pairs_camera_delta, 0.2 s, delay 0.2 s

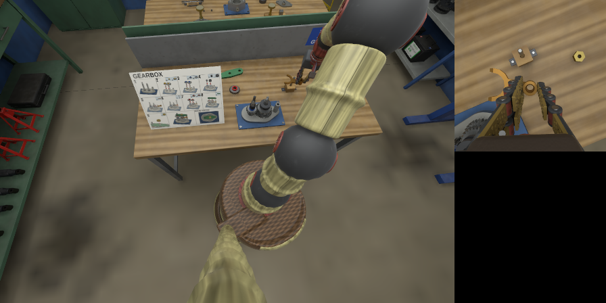R 389 -376 861, 8 11 99, 97 24 -10, 24. Camera 842, 0 -36 -93

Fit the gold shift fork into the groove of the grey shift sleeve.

position x=-54 y=+59 z=-16 rotation rx=-0.3 ry=-6.6 rz=-16.5 grip=-24
